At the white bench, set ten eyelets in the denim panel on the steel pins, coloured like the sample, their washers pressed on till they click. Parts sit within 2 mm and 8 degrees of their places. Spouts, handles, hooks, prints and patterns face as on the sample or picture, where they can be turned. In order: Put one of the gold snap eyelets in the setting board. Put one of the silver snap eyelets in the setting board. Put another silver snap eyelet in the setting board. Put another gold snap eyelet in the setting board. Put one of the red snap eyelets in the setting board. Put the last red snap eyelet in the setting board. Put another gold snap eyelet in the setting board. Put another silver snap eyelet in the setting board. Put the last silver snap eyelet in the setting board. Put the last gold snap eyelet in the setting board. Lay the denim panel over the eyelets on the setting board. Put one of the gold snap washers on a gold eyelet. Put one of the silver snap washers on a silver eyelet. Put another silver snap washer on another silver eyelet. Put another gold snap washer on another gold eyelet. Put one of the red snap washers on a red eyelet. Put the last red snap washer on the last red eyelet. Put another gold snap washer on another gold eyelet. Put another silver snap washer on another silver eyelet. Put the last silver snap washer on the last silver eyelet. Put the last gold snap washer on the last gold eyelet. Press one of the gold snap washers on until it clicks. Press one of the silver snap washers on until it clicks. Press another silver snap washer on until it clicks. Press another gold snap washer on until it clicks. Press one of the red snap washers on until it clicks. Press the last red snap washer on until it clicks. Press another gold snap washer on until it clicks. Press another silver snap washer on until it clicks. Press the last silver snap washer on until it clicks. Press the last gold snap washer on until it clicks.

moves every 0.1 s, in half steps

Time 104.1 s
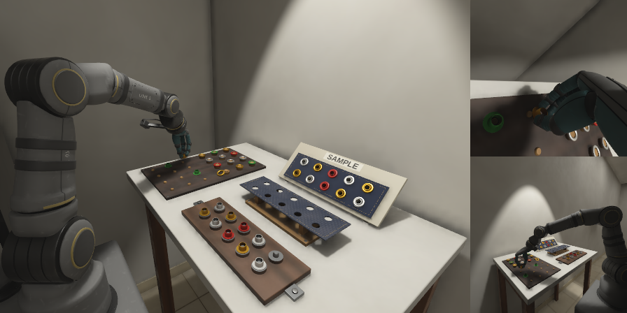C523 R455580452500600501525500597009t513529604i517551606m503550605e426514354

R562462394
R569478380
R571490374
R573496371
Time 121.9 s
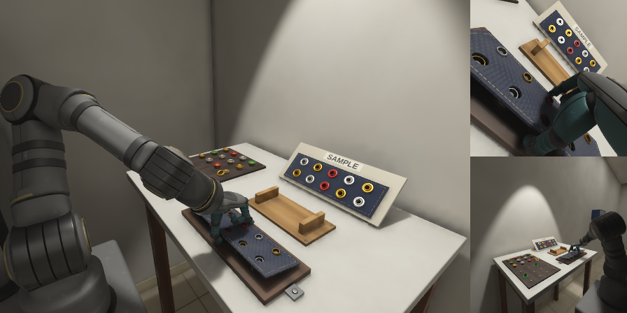C523 R499586358510599507581487558047t513501602i513583606m506537557e407524371

Rt500502502i500496501
hold
hold
hold
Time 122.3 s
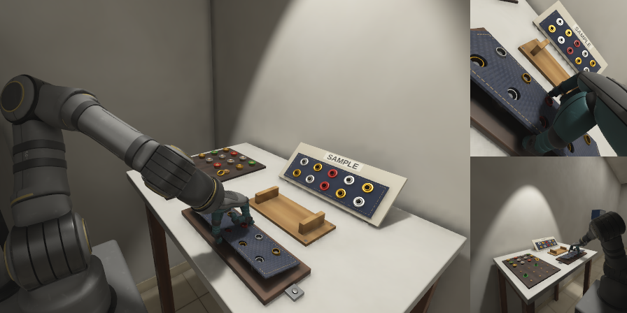C523 R499585358510599507581487558047t513500603i513582606m506537557e407524371

R502512501501500498500
R502504501500500500500t500499501i500501500m500500502
R503500502500500500500t500493501i500504499m499500504
R502496501499500502500t500489500i500506498m499500505
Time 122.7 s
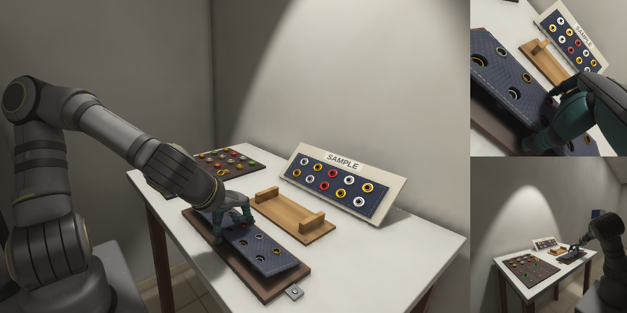C523 R499585358509599507581489558052t512496605i513585605m505536559e407524371

R502496501t500489498i500506498m500500504
Rt501493498i500504499
Rt500498499m500500501
Rt500501500
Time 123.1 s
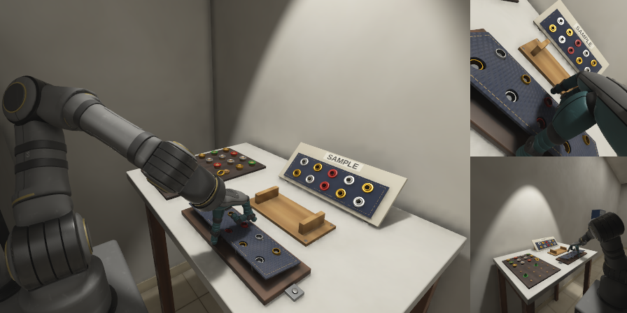C523 R499585358509599506581489558062t513488603i513589604m505536562e407524371

hold
R501500498
hold
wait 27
R506502502496498505500
